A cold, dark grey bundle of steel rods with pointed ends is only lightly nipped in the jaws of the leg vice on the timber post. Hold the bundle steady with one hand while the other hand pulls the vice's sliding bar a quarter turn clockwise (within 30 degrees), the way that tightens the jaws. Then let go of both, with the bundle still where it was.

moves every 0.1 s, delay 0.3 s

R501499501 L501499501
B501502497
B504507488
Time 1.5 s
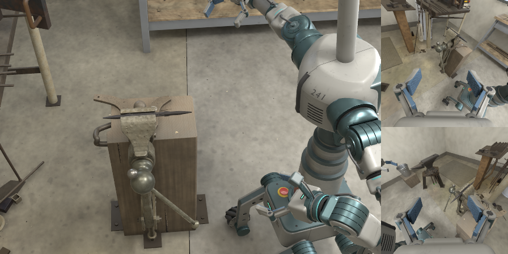C549 R523747569450539422419510557096e549783667 L551771433434546560560484578096e641804399

B508514477
B513521466
L501500495 B517527455
B521532445
B523536438
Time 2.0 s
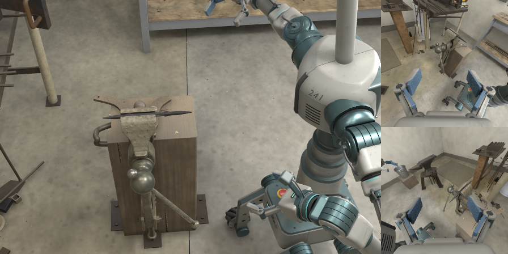C549 R524747571447538425422511561096e553783666 L544771433437546562564484576096e635804395

B526539432
B528541427
B530542424
B530543422
B530543423
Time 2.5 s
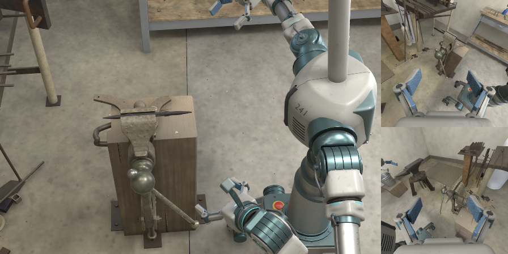C549 R525747569431539439438510577096e574783657 L514771431453546575579484559096e597804375

B529543424
B527541429
B525537436
B522533443
B518527452
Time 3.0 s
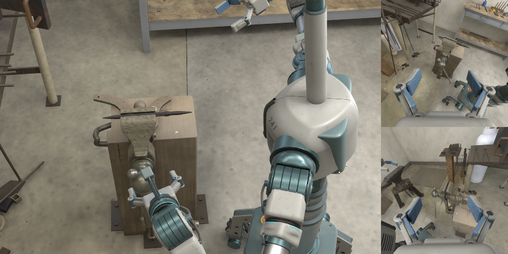C549 R526747569416539462462510592096e599783640 L476771440477546586593484534096e539804363

B514522461
B510515473
B505509484
hold
hold
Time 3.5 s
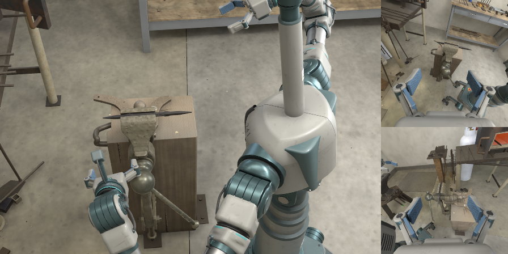C549 R527747569411539478480510597096e612784623 L453771451493546589597484516096e498803364

hold
hold
hold
hold
hold
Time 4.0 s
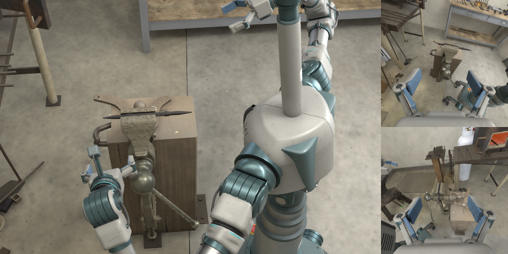C549 R528747569410539479482511598096e614784621 L452771453495546589598484514096e493803365

hold
hold
R495500501501500498500 L505510503500500499500
R488501501501500496496 L510522506500500498496
R483505499501501495500 L514534508500499497500
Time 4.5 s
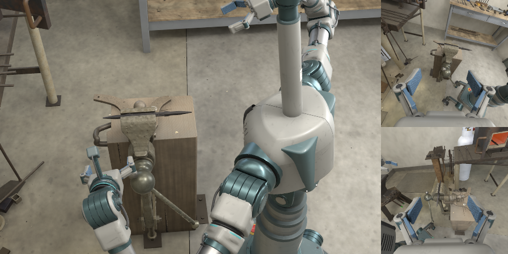C549 R528747569410539479482510598096e614783621 L452771452495546589598484514096e493804365

R480510495502501494494 L516543509499499497497
R479512492502500494500 L518547509499499497500
R480513490502500494500 L519547509499499496497
R482514489502501494500 L520547509499500496500
R483515489502501494495 L518548508499500496500
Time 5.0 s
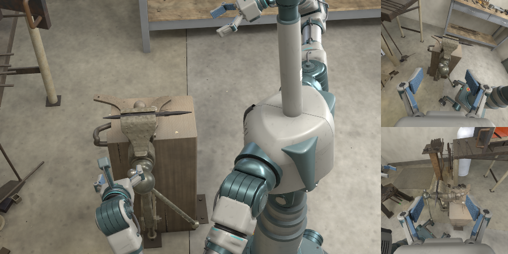C549 R519751568414547481483509598090e605779623 L458788457495546588597480516090e499817368

R483516489502501495500 L514549506499499496500
R484517488502501495500 L511549505499499496496
R485517487501500494500 L512549506499499496500e534515505
R486517488501500494496 L515549507499499497500
R487518488502501495500 L519547508499499497500
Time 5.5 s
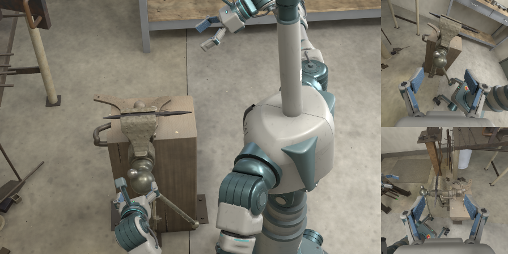C549 R508760562420557484486507599085e585779624 L466815461497547588595473517085e517834373

R488519487502501495500 L522545508498499496495
R490520486501500495500 L524544509498499496500
R491520487501500495496 L526543510499499497500
R492520487502500494500 L524543510499499497500
R492521487502501494500 L521546510499499496496
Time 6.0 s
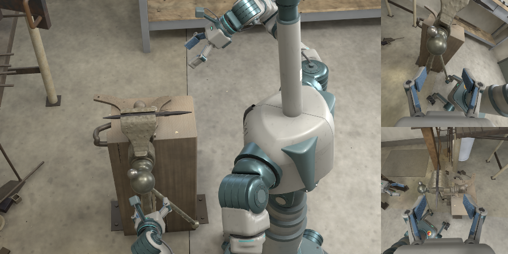C549 R500771555426566487487506599081e571779621 L475842466499548587592466519078e537842377

R491521487502501494500 L519547510499499496500
R490521487502500494495 L519547510499499496500
R489520488502500494500 L518547510499499496500e517507516
R487520490501501494500 L517547511498499496495e514508518
R486519490501501494500 L517545513498499497500e511508518
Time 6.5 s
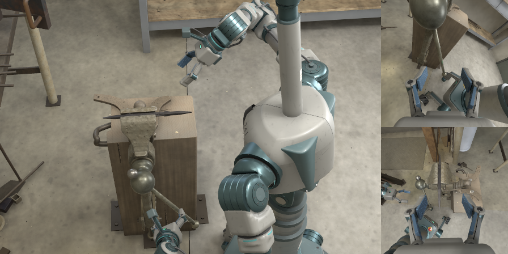C549 R495783548434575489488504599075e559781617 L487867472501549587589460521074e554845383

R487520490502500494495 L517545514499499497500e509509518
R488521491502500494500 L517545516499499496500e506511520
R490521493502500494500 L515543518499499496496e503511521
R493519494502500494500 L513537520499499497500e500511521
R495517496501501495500 L510529519499499498500e498510520
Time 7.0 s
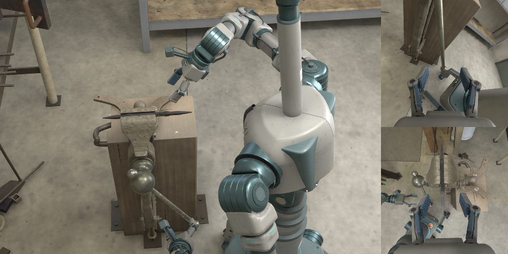C549 R487795542444582493490502599067e548785612 L496894479503550587586454524069e562849393

R498513497501501497500 L506519516499500498500e497508516
R500508499501500498497 L503511512499500499500
L502505507
R501500500 L501500502
hold
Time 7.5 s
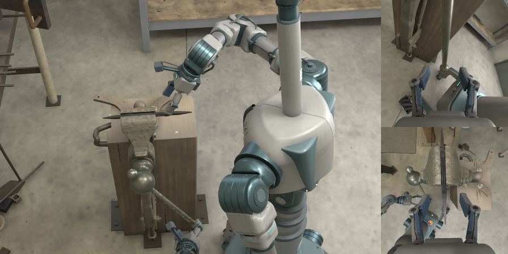C549 R483805540452587496491500600067e542788608 L501910489505550586583450525065e562854403

hold
hold
hold
hold
R502498499
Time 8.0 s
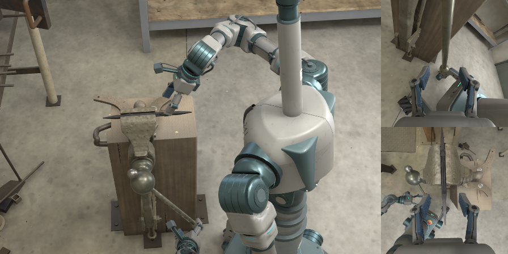C549 R483806540452588496490500600064e542789608 L501911491505550586583450525065e562855405

R502497499 L501498499
hold
L500498500
L500498500
hold
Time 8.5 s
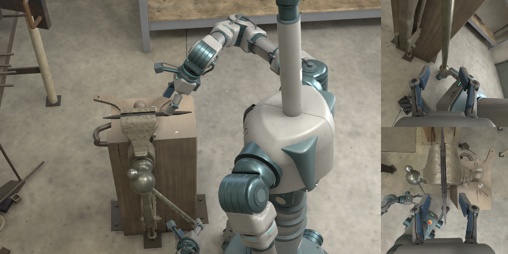C549 R484805540452588496490500600064e542788608 L501911490505551586583450525065e562855404

R501500499500500500490 L501500501500500500489
R499509499 L501505510
R496519499500500500478 L502511520500500500477
R495525499 L503514525
R495525499500500501489 L503514526500500500485
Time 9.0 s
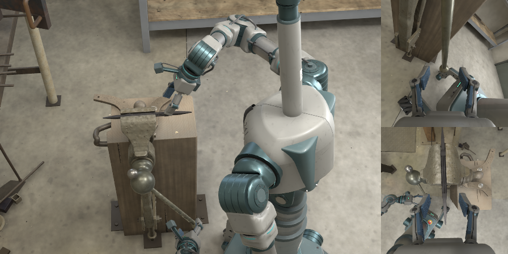C549 R483806540452588496490500600061e542788608 L501911491505551586583450525060e562855404

R497520499 L503512521
R498513499 L502508514
R499506500 L501503507
hold
hold
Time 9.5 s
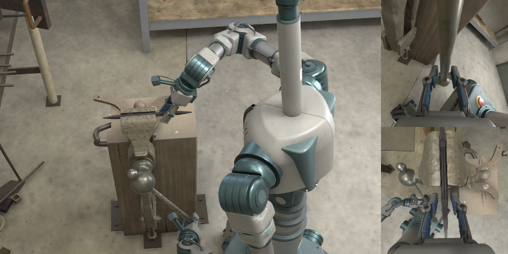C549 R481819539452588496490500600030e544796607 L502919503505550586583449525029e559859414

R501498499500500500470 L501499499500500500471
hold
hold
hold
L500498500
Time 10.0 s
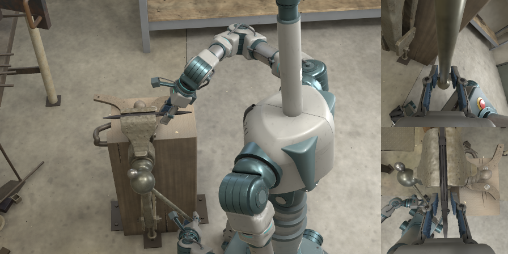C549 R480820539452588496490500600023e544797607 L502920504505550586583450525026e559859415

hold
hold
hold
hold
L490504499499500504500
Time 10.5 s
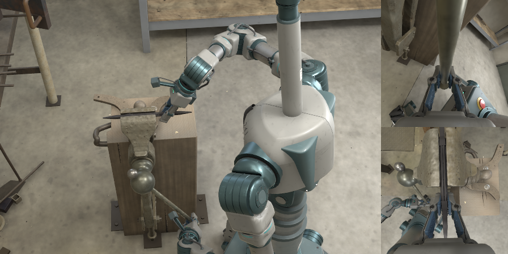C549 R480820539452588496490500600012e544797607 L502920504505550586583450525013e559859415

L478510498499500509500
L468513497499500513500e482507509
L461514496498500516500e479507511
L457512496498500517500e476507510
L456510496498500517500
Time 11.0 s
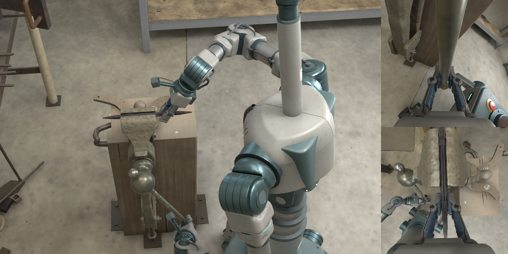C549 R480820539452588496490500600012e544797607 L496923504500551586587458525013e556860416

L455507496498500517500
L454504495497500517500
L453501495497499517500
L452498495498499518500
L452494495498500518500e476502513
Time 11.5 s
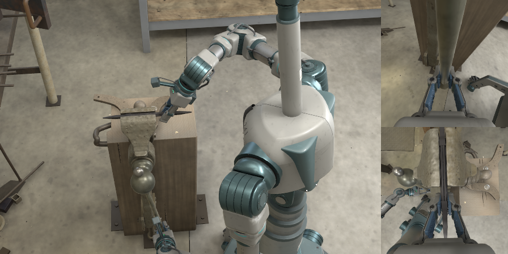C549 R480820539452588496490500600012e544797607 L473930502484551585596487526013e544863421

L452491495497500518500
L451488495497499518500
L450484494498499519500
L450481494498499519500
L449477494498499520500
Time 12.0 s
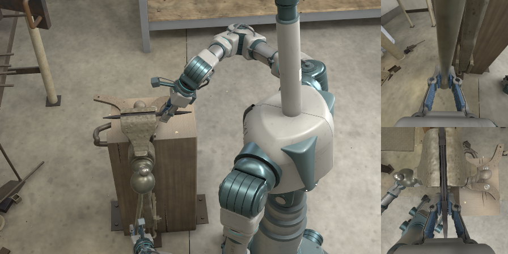C549 R480820540452588496491500600012e544797607 L450929500469546583595518526013e532865426

L449473494497499520500
L449469494497498521500
L451466494498498521500
L452463494498498520500
L458464495499498518500
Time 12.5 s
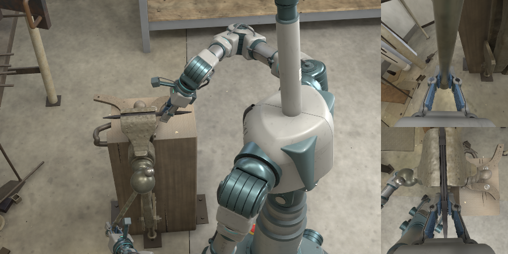C549 R480820540452588496490500600012e544797607 L429922498457537582586546524014e520864430

L464467495499498515500
L472472495
L477475496500498509500
hold
hold
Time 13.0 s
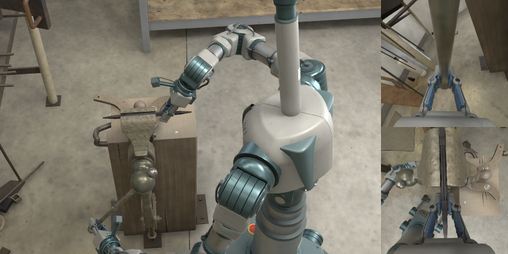C549 R480820540452588495490500600012e544797607 L417915497451530582575562522014e513862433

L490487497501498502500e495498506
R501499498500500500523 L498494498501497498520e499499504
L500496498500498499500e499499502
R501499499 L501497498500500500500
hold
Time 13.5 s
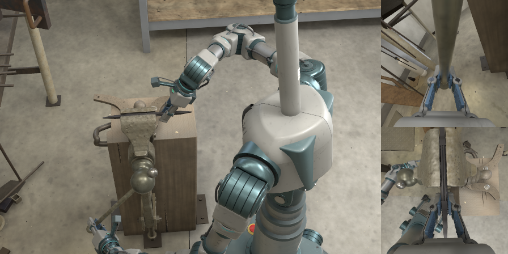C549 R480820540452588495490500600012e544797607 L416914497450530581576561524013e513862433

R500497500500500500525 L503499498500500500526
R502487500 L507494491
R504474500500500500532 L513489481500500501533
R505461500 L519482470
R505454500 L523476464
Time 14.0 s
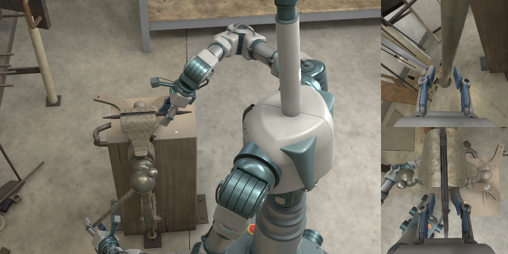C549 R480819539452588495490500600051e544797607 L417914495450530581576560525050e513862433

R505453500e493470499 L523472463
R505458500e497464500 L521472467
R504467501e501466501 L517476474
R503476501e502478501 L512481482
R502487501 L506489492
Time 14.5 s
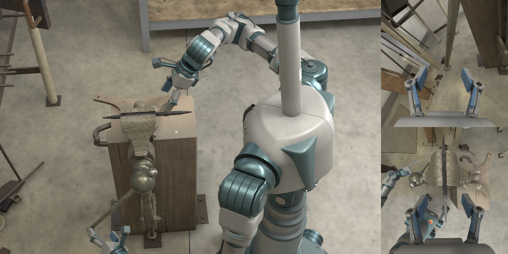C549 R483798539452588495490500600075e541785607 L427903478449531580575561524075e527863417

L502495498
hold
hold
hold
hold
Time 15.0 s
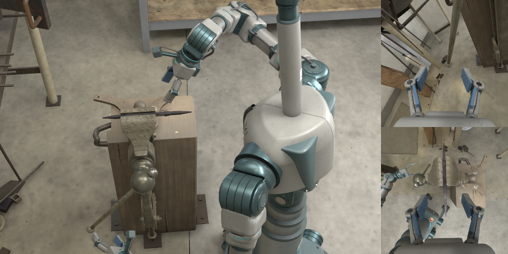C549 R483790539452588495490500600075e541775607 L432897472449530581576561524075e534861409

hold
hold
L501497500
hold
hold
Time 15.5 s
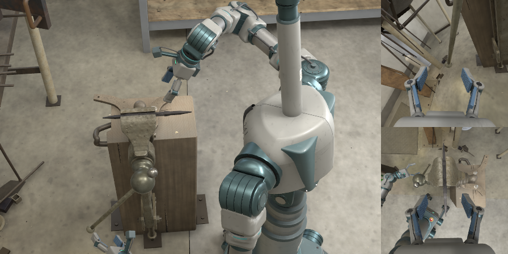C549 R483790539452588495490500600075e541775607 L432897472449530581576561524075e534861409

hold
hold
hold
hold
hold
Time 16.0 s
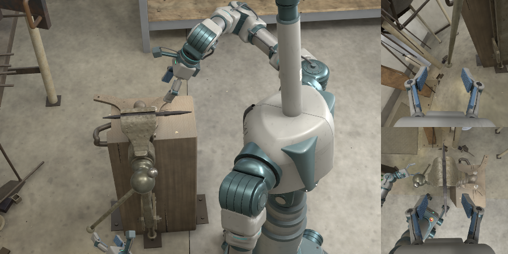C549 R483790539452588495490500600075e541775607 L432897472449530581575561524075e534860409

hold
hold
hold
hold
hold
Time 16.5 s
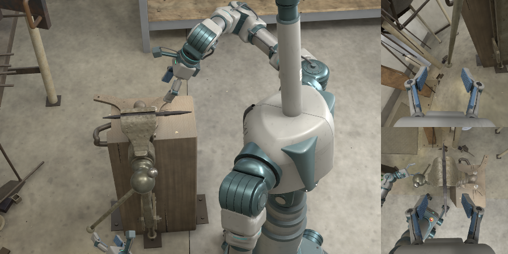C549 R483790540452588495490500600075e541775607 L432897472449530581575561524075e534860408

hold
hold
hold
hold
hold
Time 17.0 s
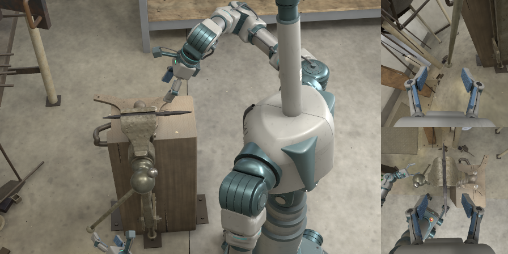C549 R483790539452588495490500600075e541775607 L432897472449530581575561524075e534860408

done
